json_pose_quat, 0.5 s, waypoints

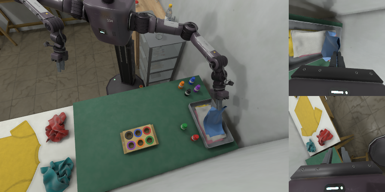R 433 -243 207, 49 -9 -87, -87 -11 -48, 28. L 410 825 188, 63 35 -69, 60 33 72, 3. Base. Camera 875 441 996, -45 -10 -89, -27 96 3
{"right": {"position": [0.433, -0.243, 0.207], "rotation": [0.139, -0.712, 0.652, -0.219], "gripper": 0.028}, "left": {"position": [0.410, 0.825, 0.188], "rotation": [0.199, 0.467, 0.792, 0.339], "gripper": 0.003}, "base": [0.000, 0.000, 0.000]}

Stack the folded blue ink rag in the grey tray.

{"left": {"position": [0.358, 0.796, 0.095], "rotation": [0.140, 0.487, 0.829, 0.238], "gripper": 0.000}}
